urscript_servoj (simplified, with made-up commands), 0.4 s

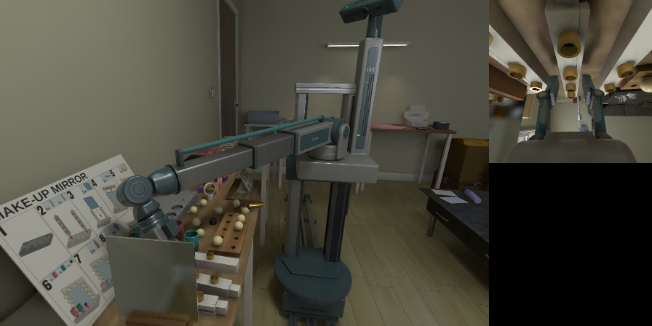R joints 37 87 196 256 26 -102 62, 793 -431 44, 5 50 -87, -99 11 0, 40. Torso joints 573. Base. Camera 1306 -194 492, -94 -15 -29, -16 99 1
servoj([0.6398, 1.5247, 0.196, 0.256, 0.4558, -1.7849, 1.0830])
rq_move(149)
set_torso([0.573])
set_base([0.000, 0.000, 0.0000])

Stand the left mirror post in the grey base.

servoj([0.6342, 1.5018, 0.194, 0.254, 0.4599, -1.7575, 1.0875])
